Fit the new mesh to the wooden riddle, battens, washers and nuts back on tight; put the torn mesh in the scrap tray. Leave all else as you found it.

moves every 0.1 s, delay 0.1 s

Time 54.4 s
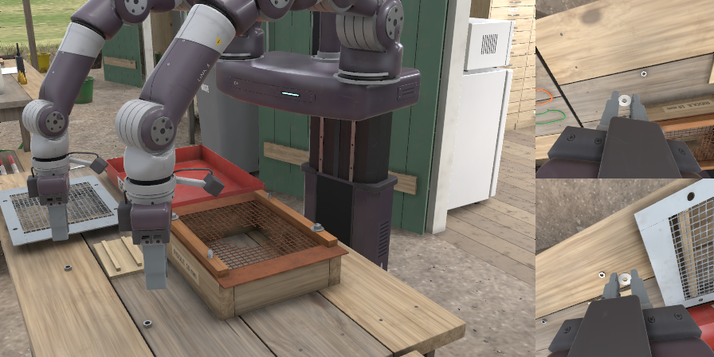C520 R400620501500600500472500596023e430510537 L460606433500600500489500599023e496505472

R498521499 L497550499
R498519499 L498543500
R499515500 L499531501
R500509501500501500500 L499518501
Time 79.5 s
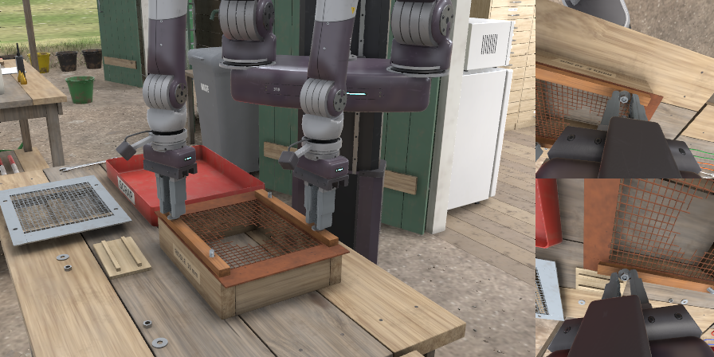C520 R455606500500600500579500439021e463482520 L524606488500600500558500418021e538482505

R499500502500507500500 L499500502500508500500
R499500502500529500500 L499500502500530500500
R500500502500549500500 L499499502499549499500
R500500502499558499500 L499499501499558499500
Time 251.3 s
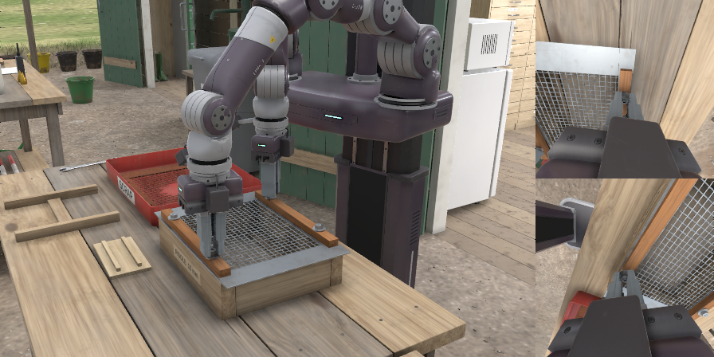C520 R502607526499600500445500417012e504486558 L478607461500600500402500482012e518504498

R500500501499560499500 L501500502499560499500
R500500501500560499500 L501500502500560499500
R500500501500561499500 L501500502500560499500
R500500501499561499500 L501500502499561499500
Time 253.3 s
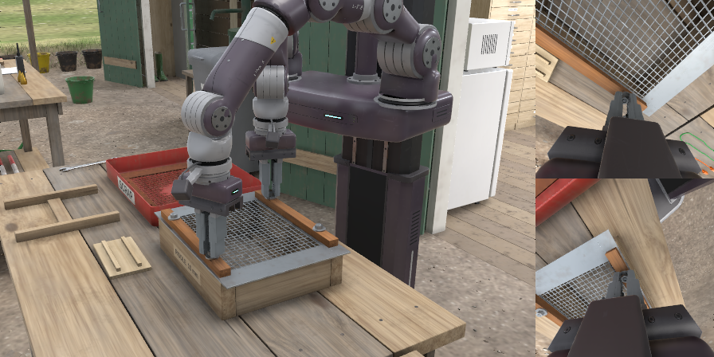C520 R502607526500600500597500522012e504486558 L478607461500600500584501445012e518505498

R500500501500500500510 L500499501500500500510
R500500501500500500509 L500499501500500500509
hold
hold
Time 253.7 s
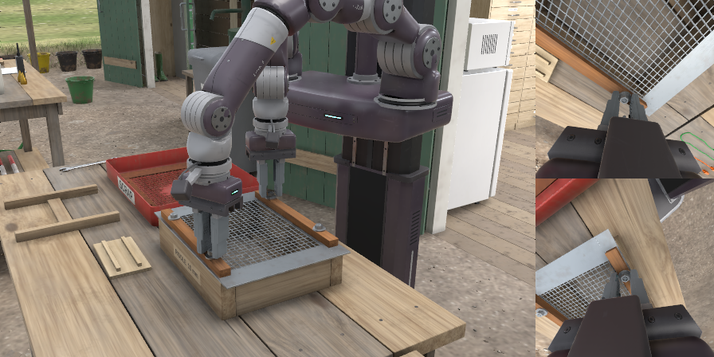C520 R502607526500600500597500522021e504486558 L478607461500600501584501445021e518505497

R500500503500494500500 L501499502499494500500
R500500502500473500500 L501499502500473500500
R500500502500452500500 L500500502500452500500
R500499501500442500500 L500500502500442500500
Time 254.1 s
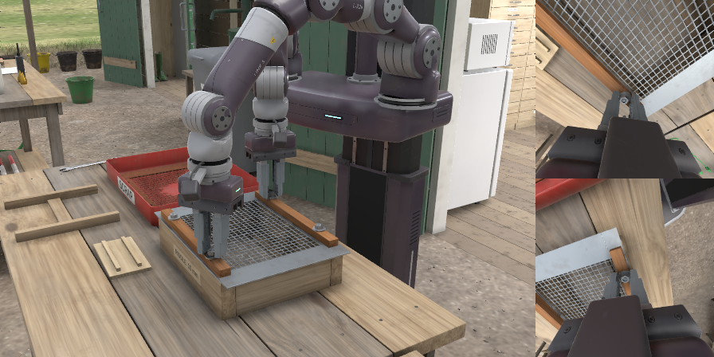C520 R502607526500600500589500546021e504486558 L478607461500600500595500469021e519505498

R500499502500440500500 L500499502500440500500
R500500502500440501500 L500499502501440500500
R500500502500440501500 L500499502501440501500
R500500501500440500500 L501499501500440501500
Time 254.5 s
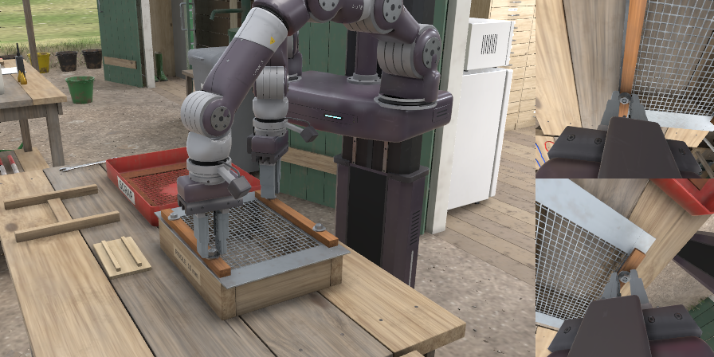C520 R502607526499600500522500597021e504486558 L478607461500600501586500552021e518505498

R500499501500440500500 L501499501500440500500
R500500502500440500500 L500499502501440500500
R500500502500439501500 L500499502501439500500
R500500502500439501500 L500499502500439500500
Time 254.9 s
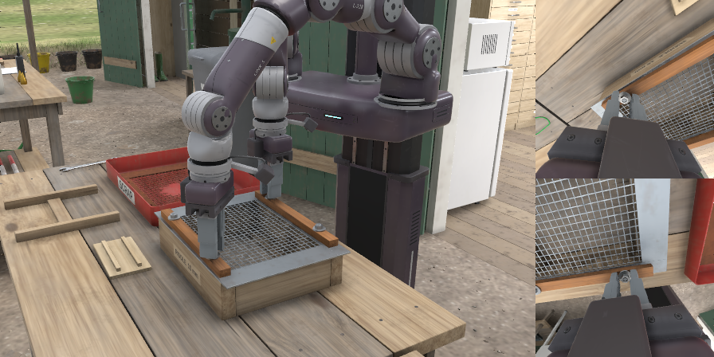C520 R502607526500600500440500580021e504486558 L478607461499600500515500599021e519505498

R500499501500440501500 L500499501500440500500
R500499501500440500500 L500499502500440501500
R500500502500440500500 L501500502500440501500
R500500502500440501500 L501500502501441500500
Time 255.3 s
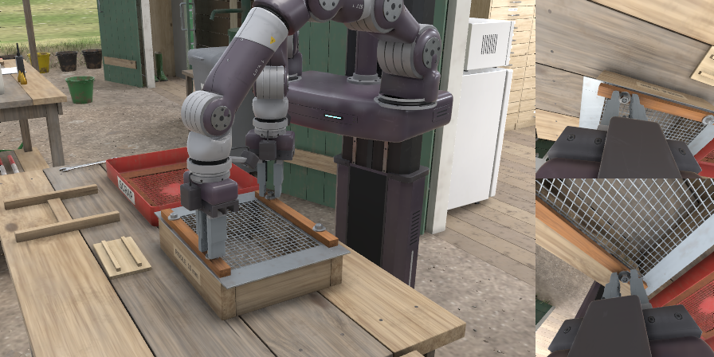C520 R502607526500600500400500505021e504486558 L478607461500600499434500575021e518505498

R500500502500440501500 L500499501501440500500
R500499501500441501500 L500499501500440501500
R500500502500440501500 L500499502500440501500
R500500502500440501500 L501499502500440501500
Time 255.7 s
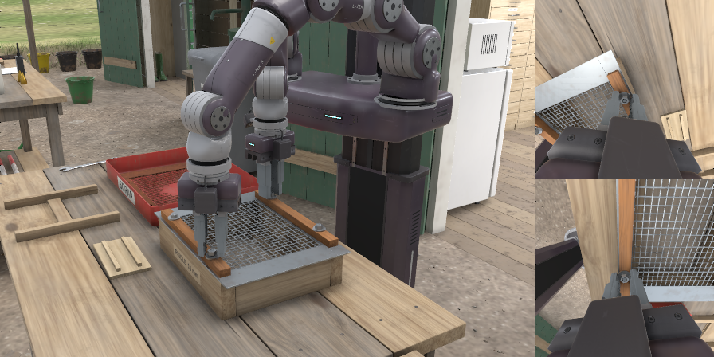C520 R502607526500600500432500427021e504486558 L478607461500600499400500498021e518505498

R500500502500440500500 L501499502501440500500
R500499501500439500500 L500499502501440500500
R500499501500440501500 L500500501500440500500
R500499501499440501500 L500499501500440501500
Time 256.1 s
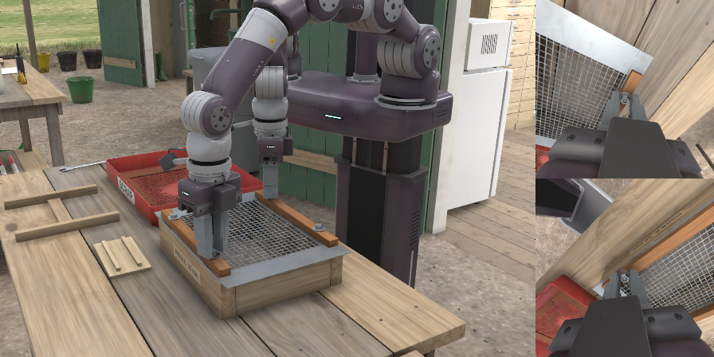C520 R502607526500600500513500401021e503486558 L478607461500600500437500422021e518505498

R501500502500446500479 L500499502500446501479
R500500502500467500500 L500499502500466500500
R500500501500488500500
Le498499495
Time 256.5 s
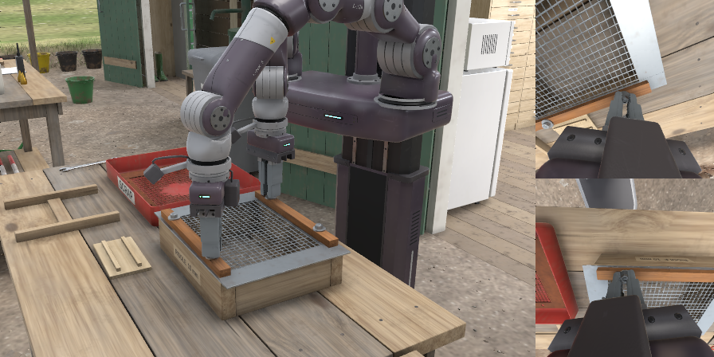C520 R502607526500600500568500427012e503486558 L478607461500600500495500400012e518505498

R500500501499506500500 L500500502500506500500
R500500501499527500500 L500500502500527500500
R500500501500548500500 L501500502499548500500
R500500501500558499500 L501500502499558500500
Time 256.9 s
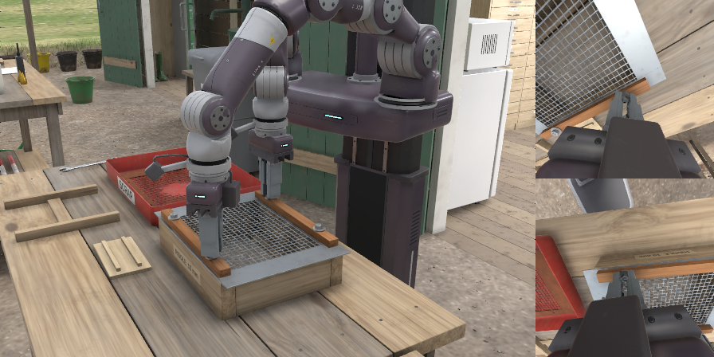C520 R502607526500600500548500412012e504486558 L478607461500600500470500405012e518505498

R500500501499559499500 L501500502500559499500
R500500501499560499500 L501500502500560499500
R500500501500560499500 L501500502499560499500
R500500501500560499500 L501500502499561499500
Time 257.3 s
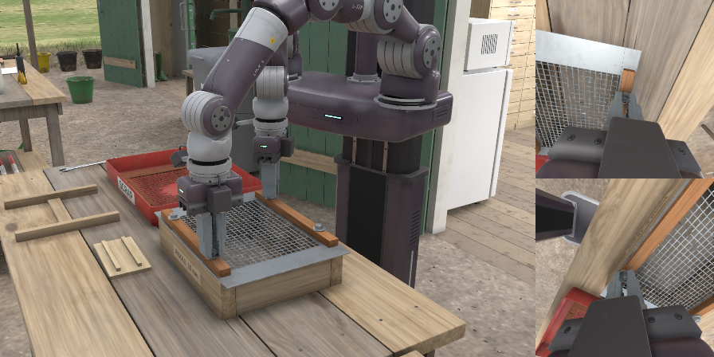C520 R502607526500600500464500407012e504486558 L478607461500600500408500461012e518505498

R500500501500561500500 L501500502499561499500
R500500501500560500500 L501500502500560499500
R500500501499560499500 L501500502500560499500
R500500501499560499500 L501500502499560499500
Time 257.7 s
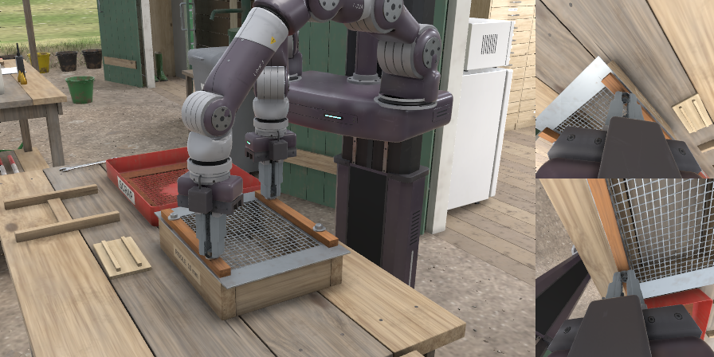C520 R502607526499600500405500468012e504486558 L478607461499600500411499546012e519505498

R500500501499560499500 L501500502499560499500
R500500501500560499500 L501500502499560499500
R500500501500561499500 L501500502499560499500
R500500501499560500500 L501500502499560499500
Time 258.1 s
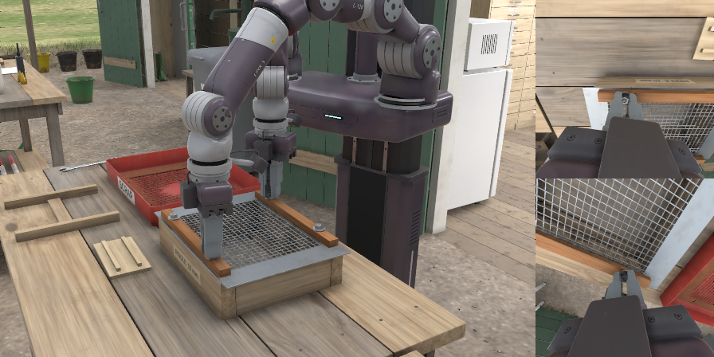C520 R502607526500600500420500560012e504486558 L478607461499600500488500599012e519505498

R500500501499560500500 L501500502499560499500
R500500501499560499500 L501500502499560499500
R500500501499561499500 L501500502499560499500
R500500501500561499500 L501500502499561499500
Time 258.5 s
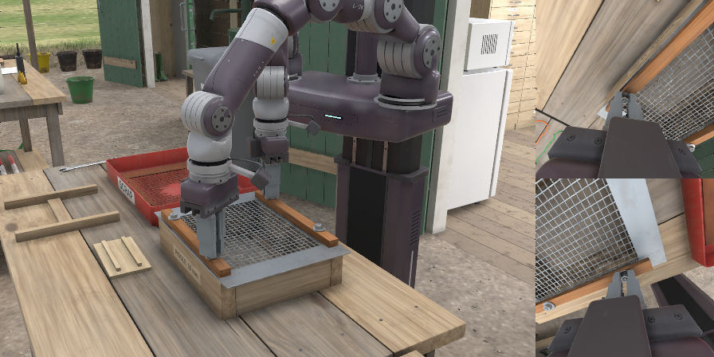C520 R502607526500600500485500599012e504486558 L478607461499600500560500580012e519505498

R500500501500559499500 L501500502499560500500
R500500501499560500500 L501500502499560500500
R500500501499561500500 L501500502499560499500
R500500501499560500500 L501500502499560499500
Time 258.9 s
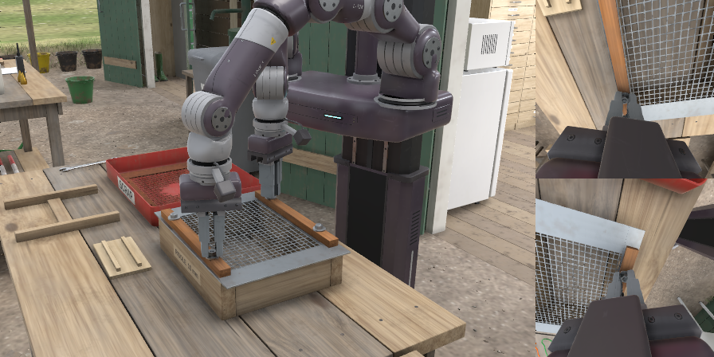C520 R502607526500600500566500575012e504486558 L478607461499600500600501505012e519505498

R500500501500554499500 L501500502499555499500
R500500502500533499500 L501500502500533500500
R500500502499512500500 L501500502500512500500
hold
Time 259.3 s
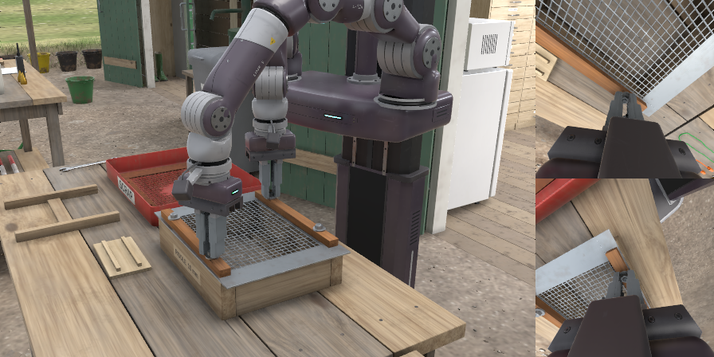C520 R502607526500600500597499523012e503487558 L478607461500600500584500446012e519505498

hold
R500500502500500500510 L501500502500499500510
R500500502500500500509 L501500502500499500509
hold
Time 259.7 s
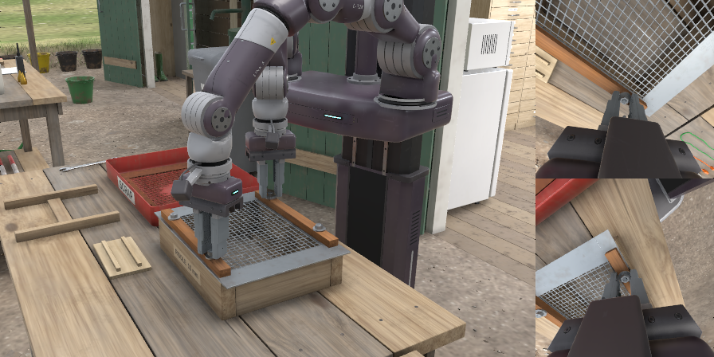C520 R502608526500600500597500522021e503486558 L478608461500600500584500445022e519505498

hold
R500500501500494500500 L499499501500495500500
R500500501500473500500 L499499501500474500500
R500499501500452501500 L500499501500452500500
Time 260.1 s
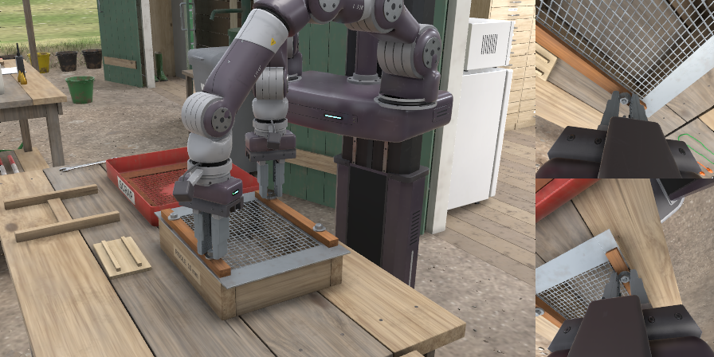C520 R502608526500600500593500537021e503487558 L478608461500600500591500459021e518505498

R500499502500442501500 L500499502500441500500
R500499502500441501500 L501499502500440500500
R500500502500441500500 L500499502500440501500
R500500502500440500500 L500499501500440501500
